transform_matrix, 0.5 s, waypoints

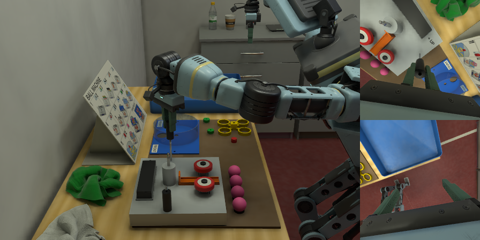R 380 -486 294, 0 0 -100, 0 -100 0, 110. L 637 279 183, 0 -1 -100, 71 -70 0, 23. Base. Camera 413 1374 728, 15 -89 -42, -99 -16 -3
right matrix: 1.000 0.000 0.000 0.380 0.000 -1.000 0.000 -0.486 0.000 0.000 -1.000 0.294; gripper: 0.110
left matrix: 0.704 0.710 -0.001 0.637 0.710 -0.704 -0.006 0.279 -0.005 0.004 -1.000 0.183; gripper: 0.023
base: 0.000 0.000 0.000

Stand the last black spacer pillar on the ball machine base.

right matrix: 1.000 -0.001 0.001 0.380 -0.001 -1.000 0.001 -0.486 0.001 -0.001 -1.000 0.295
left matrix: 0.694 0.720 -0.001 0.637 0.720 -0.694 0.000 0.279 -0.001 0.000 -1.000 0.172; gripper: 0.018
